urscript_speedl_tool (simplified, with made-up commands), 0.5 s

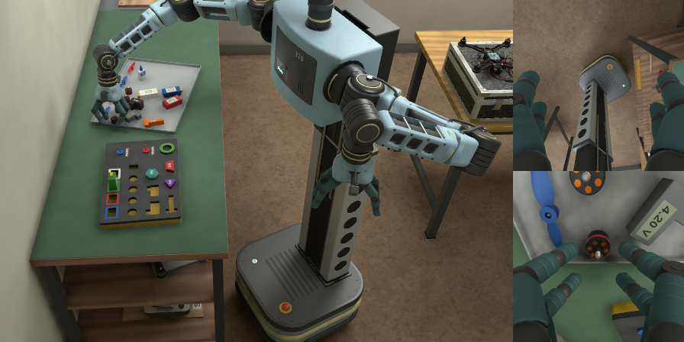R -447 1166 1437, -3 99 -16, 99 0 -15, 38, tips 19 -27 131, 19 27 131, -19 27 131, -19 -27 131. L 222 872 814, 0 100 0, -99 0 15, 112, tips 19 66 131, 19 -66 131, -19 -66 131, -19 66 131. Base. Camera 2046, 2 70 72, 100 -3 0

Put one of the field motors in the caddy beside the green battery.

right: speedl(in_tool([0.001, 0.000, 0.002, 0.00, 0.00, 0.00]), a=5)
right: rq_move(242)
right: set_thumb([0.000, 0.025, -0.003])
right: set_index([0.000, -0.030, -0.003])
right: set_middle([0.000, -0.027, -0.004])
right: set_ring([0.000, 0.026, -0.004])
left: speedl(in_tool([0.000, 0.000, 0.000, 0.00, 0.00, 0.00]), a=5)
left: rq_move(0)
left: set_thumb([0.000, 0.000, 0.000])
left: set_index([0.000, 0.000, 0.000])
left: set_middle([0.000, 0.000, 0.000])
left: set_ring([0.000, 0.000, 0.000])
set_base([0.000, 0.000, 0.000])
